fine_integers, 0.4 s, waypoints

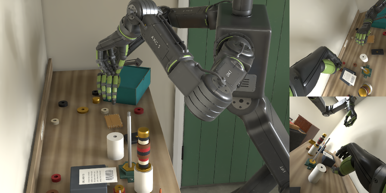R 444 94 187, -11 68 -73, -11 72 68, 40, tips 15 19 125, 21 74 126, 4 74 126, -13 75 121, -27 77 109. L 383 304 391, 0 0 -100, -91 41 0, 0, tips 15 -41 124, 21 -51 126, 4 -50 125, -13 -51 121, -27 -53 109. Base. Camera 95 1519 933, 15 -88 -45, -99 -16 0
44418,9438,18670,2178,-28556,-11286,4025,1515,1877,12484,2087,7418,12576,383,7386,12568,-1266,7495,12142,-2741,7714,10898,38337,30439,39123,-16991,26418,-61,0,1466,-4111,12433,2132,-5112,12568,446,-4984,12504,-1267,-5082,12145,-2735,-5326,10923,0,0,0

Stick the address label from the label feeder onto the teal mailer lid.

44378,9285,18708,2176,-28541,-11321,4031,1537,1922,12496,2084,7412,12578,388,7327,12541,-1258,7444,12119,-2734,7726,10896,38284,30262,39186,-16976,26411,-23,0,1522,-4550,12231,2065,-4770,12427,450,-4976,12505,-1267,-5075,12146,-2741,-5345,10923,1992,3900,6
